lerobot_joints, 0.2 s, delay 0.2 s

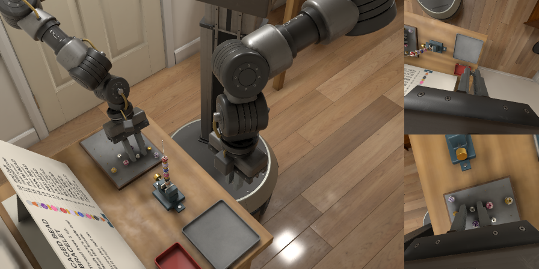R joints 75 20 -113 101 -39 -24 -83, 481 -48 29, 19 36 -91, 88 -47 0, 25. L joints 112 26 -122 79 -71 24 118, 610 281 277, 0 -1 -100, 40 92 -1, 11. Torso joints 831. Base. Camera 1091 430 1045, -57 -26 -78, -41 91 0
{"right_j1.pos": 75.2, "right_j2.pos": 20.4, "right_j3.pos": -113.3, "right_j4.pos": 100.7, "right_j5.pos": -38.9, "right_j6.pos": -23.9, "right_j7.pos": -82.6, "right_grip.pos": 22, "left_j1.pos": 111.8, "left_j2.pos": 25.7, "left_j3.pos": -122.2, "left_j4.pos": 79.2, "left_j5.pos": -71.4, "left_j6.pos": 23.6, "left_j7.pos": 118.2, "left_grip.pos": 10, "t1.pos": 830.7, "forward.pos": 0.0, "left.pos": 0.0, "turn_left.pos": 0.0}

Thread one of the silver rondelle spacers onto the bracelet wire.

{"right_j1.pos": 75.0, "right_j2.pos": 20.4, "right_j3.pos": -113.3, "right_j4.pos": 100.5, "right_j5.pos": -38.7, "right_j6.pos": -23.9, "right_j7.pos": -82.9, "right_grip.pos": 7, "left_j1.pos": 111.8, "left_j2.pos": 25.7, "left_j3.pos": -122.2, "left_j4.pos": 79.2, "left_j5.pos": -71.4, "left_j6.pos": 23.6, "left_j7.pos": 118.2, "left_grip.pos": 0, "t1.pos": 830.7, "forward.pos": 0.0, "left.pos": 0.0, "turn_left.pos": 0.0}
